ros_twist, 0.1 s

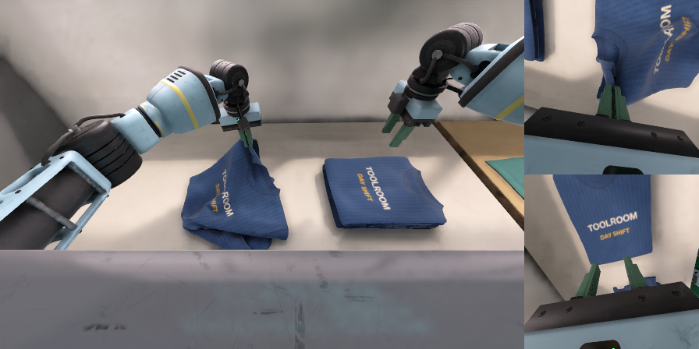R 502 -341 1073, 1 0 -100, -100 0 -1, 44. L 566 44 989, 0 -16 -99, -4 99 -16, 4. Base. Head 0 52. Camera 92 0 1432, 62 0 -79, 0 -100 0

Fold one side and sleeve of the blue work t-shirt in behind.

right_twist: {linear: {x: 0.000, y: 0.000, z: 0.000}, angular: {x: 0.00, y: 0.00, z: 0.00}}
right_gripper: {position: 0.044}
left_twist: {linear: {x: -0.002, y: 0.052, z: 0.037}, angular: {x: 0.08, y: -0.08, z: -0.67}}
left_gripper: {position: 0.000}
cmd_vel: {linear: {x: 0.000, y: 0.000}, angular: {z: 0.00}}
head: {pan: 0.00, tilt: 0.00}
